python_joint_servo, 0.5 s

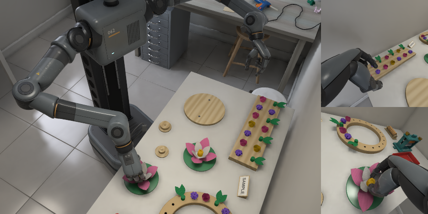R joints 38 78 -54 114 48 -61 86, 591 -310 54, -3 21 -98, 88 -46 -12, 7, tips 17 31 124, 25 65 126, 6 44 75, -13 40 67. L joints 28 92 -33 87 -63 44 -172, 597 359 188, 4 -47 -88, -100 -9 1, 23, tips 17 -19 124, 26 -74 125, 6 -44 75, -13 -40 67. Torso joints 604. Base. Camera 1048 -615 1069, -49 44 -75, 67 74 0
right.servo_j([0.657, 1.370, -0.939, 1.985, 0.829, -1.062, 1.501])
right.gripper.move(0.007)
right.move_thumb(0.017, 0.031, 0.124)
right.move_index(0.025, 0.065, 0.126)
right.move_middle(0.006, 0.044, 0.075)
right.move_ring(-0.013, 0.040, 0.067)
left.servo_j([0.483, 1.597, -0.568, 1.521, -1.106, 0.769, -2.998])
left.gripper.move(0.023)
left.move_thumb(0.017, -0.019, 0.124)
left.move_index(0.026, -0.074, 0.125)
left.move_middle(0.006, -0.044, 0.075)
left.move_ring(-0.013, -0.040, 0.067)
torso.move(0.604)
base.move(0.000, 0.000, 0.000)

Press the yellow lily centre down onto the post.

right.servo_j([0.675, 1.373, -0.942, 2.018, 0.783, -1.132, 1.534])
right.gripper.move(0.009)
right.move_thumb(0.017, 0.029, 0.123)
right.move_index(0.025, 0.067, 0.126)
left.servo_j([0.483, 1.595, -0.569, 1.519, -1.107, 0.768, -2.999])
left.gripper.move(0.024)
